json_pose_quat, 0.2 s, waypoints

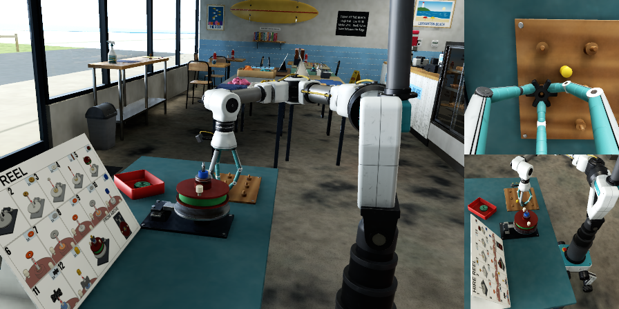R 498 -175 29, 0 0 -100, -35 -94 0, 19, tips 0 -17 198, 14 8 198, -13 7 198. Base. Camera 105 1030 540, 28 -92 -29, -95 -30 5
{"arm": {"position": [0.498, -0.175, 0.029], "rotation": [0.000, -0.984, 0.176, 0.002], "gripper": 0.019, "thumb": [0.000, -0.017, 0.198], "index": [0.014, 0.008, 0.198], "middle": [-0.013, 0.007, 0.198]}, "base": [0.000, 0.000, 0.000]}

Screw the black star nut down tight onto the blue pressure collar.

{"arm": {"position": [0.498, -0.174, 0.052], "rotation": [0.000, -0.984, 0.181, 0.001], "gripper": 0.004, "thumb": [0.000, -0.005, 0.195], "index": [-0.002, -0.001, 0.193], "middle": [0.003, -0.001, 0.192]}, "base": [0.001, 0.000, 0.000]}
